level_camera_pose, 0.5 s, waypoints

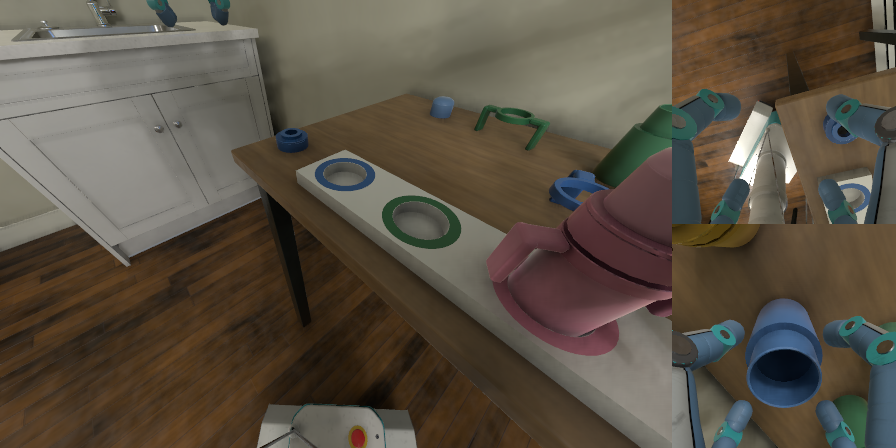R 558 97 185, -1 100 0, -84 -1 55, 72, tips 0 -43 123, 42 0 123, 0 43 123, -43 0 123. L -205 14 443, 0 100 0, 34 0 94, 77, tips 0 45 123, 45 0 123, 0 -46 123, -46 0 123. Base. Camera 1001, 0 71 71, 100 0 0
R640524296499600500416499555072t500500500i500500500m500500500r500500500 L449504361500600500534500594077t500500500i500500500m500500500r500500500 B500500500

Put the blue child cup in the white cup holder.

R640532296499600500417499555055t500510500i491500500m500491500r509500500 L449504361500600500534500594078r499500500
